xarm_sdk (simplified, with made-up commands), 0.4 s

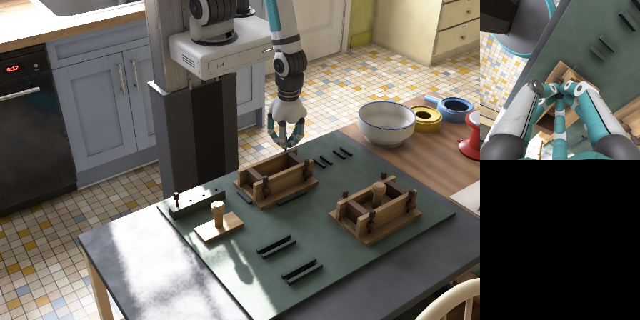R 407 10 109, -3 0 -100, 94 -33 -3, 9, tips 0 -14 146, 12 -4 146, 7 9 146, -7 10 146, -13 -4 146. Base. Camera 1406 -825 956, -68 46 -57, 57 82 -2
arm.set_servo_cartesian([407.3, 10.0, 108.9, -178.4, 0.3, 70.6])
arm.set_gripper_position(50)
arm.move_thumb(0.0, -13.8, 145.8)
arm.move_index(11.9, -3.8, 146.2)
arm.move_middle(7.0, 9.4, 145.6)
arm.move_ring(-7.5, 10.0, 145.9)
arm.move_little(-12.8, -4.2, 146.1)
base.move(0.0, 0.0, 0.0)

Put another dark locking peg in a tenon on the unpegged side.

arm.set_servo_cartesian([407.1, 9.4, 98.9, -178.5, 0.3, 70.6])
arm.set_gripper_position(43)
arm.move_thumb(0.0, -14.8, 145.8)
arm.move_index(12.9, -3.9, 146.3)
arm.move_middle(7.1, 10.5, 145.8)
arm.move_ring(-8.5, 10.0, 146.0)
arm.move_little(-13.9, -4.2, 146.2)
base.move(0.1, 0.0, 0.0)
